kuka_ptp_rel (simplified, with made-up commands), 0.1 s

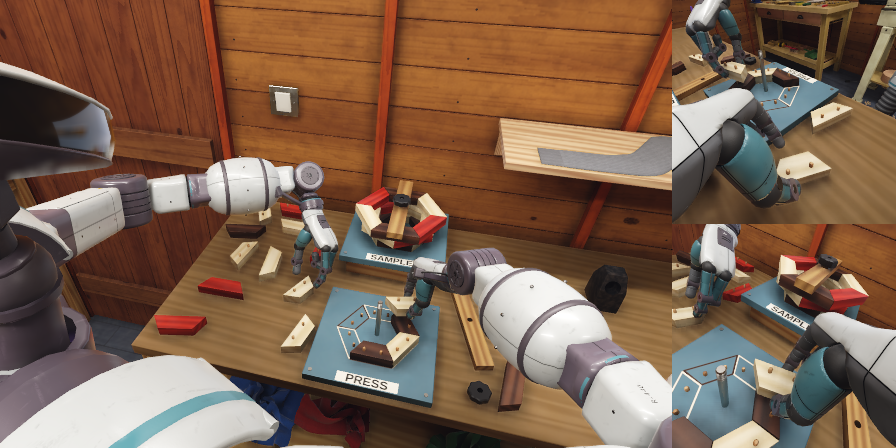R joints 90 48 -98 101 85 -38 19, 668 -82 89, -18 21 -96, 78 62 -1, 17, tips 21 33 153, 23 86 154, 9 55 79. L joints 70 41 -69 76 114 -89 -54, 617 192 55, -47 2 -88, 4 100 0, 32, tips 21 -22 153, 21 -94 155, 9 -54 93. Torso joints 558. Base. Camera 3 -376 839, 63 49 -60, 62 -78 1

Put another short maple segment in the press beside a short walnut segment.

R: PTP_REL {A1 -0.60, A2 -1.05, A3 0.35, A4 1.49, A5 -7.26, A6 -1.44, A7 9.53}
R: GRIP(1.6)
